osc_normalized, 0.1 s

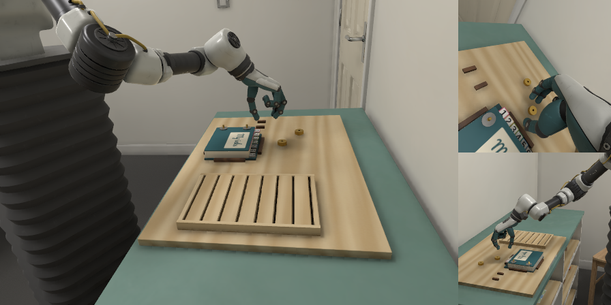R 383 -511 102, 0 -1 -100, 81 -59 0, 37, tips 15 21 124, 23 73 125, 6 73 125, -10 40 66, -21 39 59. Base. Camera -333 -1018 404, 67 61 -43, 64 -76 -9

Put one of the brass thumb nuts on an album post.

[0.004, -0.035, -0.008, 0.000, -0.003, 0.112, 0.22, 0.000, 0.000, 0.000, 0.000, 0.000, 0.000, 0.000, 0.000, 0.000, 0.000, 0.000, 0.000, 0.000, 0.000, 0.000, 0.000, 0.000, 0.000]
